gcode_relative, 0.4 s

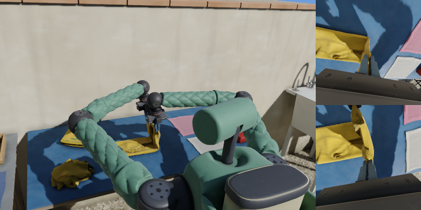R 718 -26 960, 14 -17 -98, 2 -98 18, 3. L 862 -26 959, -13 -18 -98, 1 -98 18, 5. Base. Camera -526 526 1736, 83 -37 -41, -38 -92 5

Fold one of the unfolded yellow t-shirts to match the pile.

T1 G91 G1 X1.7 Y52.5 Z1.4 A-5.8 B-0.6 C0.4 S0.0
T2 G91 G1 X2.2 Y52.4 Z1.1 A-5.9 B0.6 C-0.1 S0.0
